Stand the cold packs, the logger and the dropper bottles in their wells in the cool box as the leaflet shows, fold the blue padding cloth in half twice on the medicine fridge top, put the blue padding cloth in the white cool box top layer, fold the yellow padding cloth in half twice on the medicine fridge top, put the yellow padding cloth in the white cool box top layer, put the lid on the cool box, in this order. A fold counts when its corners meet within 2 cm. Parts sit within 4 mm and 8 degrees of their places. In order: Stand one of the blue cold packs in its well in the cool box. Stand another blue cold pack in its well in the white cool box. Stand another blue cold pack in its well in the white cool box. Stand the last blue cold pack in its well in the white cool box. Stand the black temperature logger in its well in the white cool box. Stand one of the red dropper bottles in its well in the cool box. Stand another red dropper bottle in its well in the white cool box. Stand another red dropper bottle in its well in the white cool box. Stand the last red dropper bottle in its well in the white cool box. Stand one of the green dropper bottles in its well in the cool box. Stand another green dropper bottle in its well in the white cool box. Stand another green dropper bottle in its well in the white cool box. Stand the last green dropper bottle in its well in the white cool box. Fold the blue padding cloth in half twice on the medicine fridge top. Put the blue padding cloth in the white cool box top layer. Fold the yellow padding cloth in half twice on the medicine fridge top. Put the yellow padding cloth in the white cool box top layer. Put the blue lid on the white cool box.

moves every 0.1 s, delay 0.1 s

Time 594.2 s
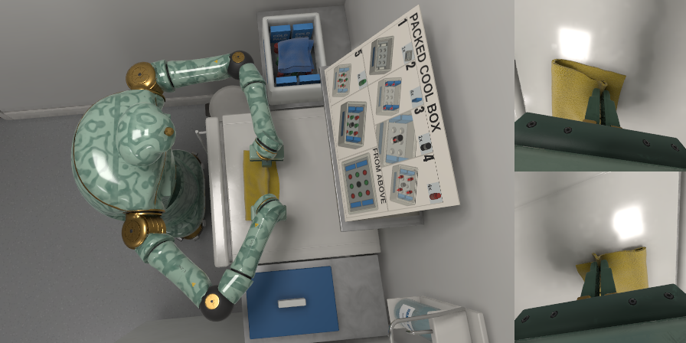C578 R506816275500600500400500498005e470754212 L506817325500600500600500502004e483770393

R497494501500500495500 L495495500499499495500
R497491501500500496500 L495492500
R498491500500500498510 L496492500500500499510
R499494500 L498494500
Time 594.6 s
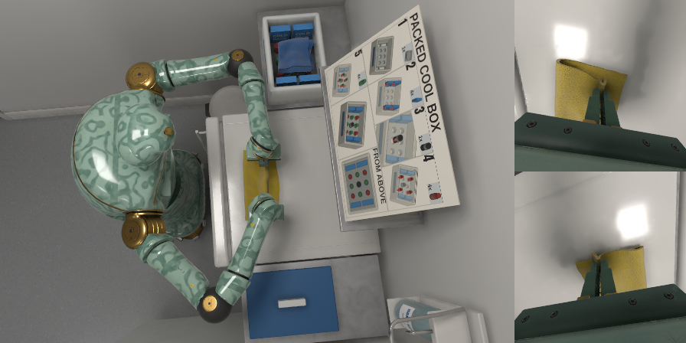C578 R505814276504600500400504498005e469753211 L504815325505600499600495503004e483769394

R499497500500500500517 L499497500500500500512
R500499500 L500498500500500500500
R501499500500500500508 L502499501500500500508
R502499500 L503499500
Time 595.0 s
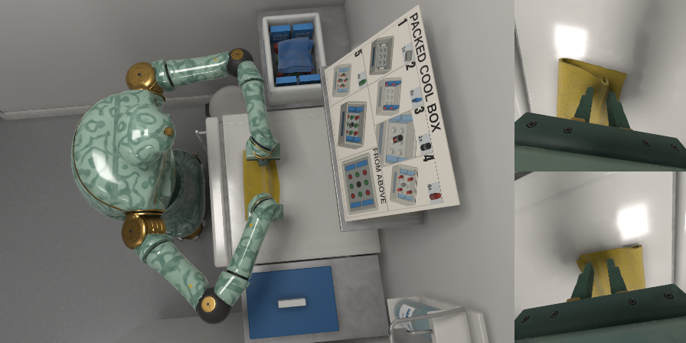C578 R505812276505600500400505498024e469752211 L504813325505600500600495503024e483768394

R502497501500500500504 L504497500500500500504
R502492501 L503492500
R501487500 L502487501
R500484500 L500485500
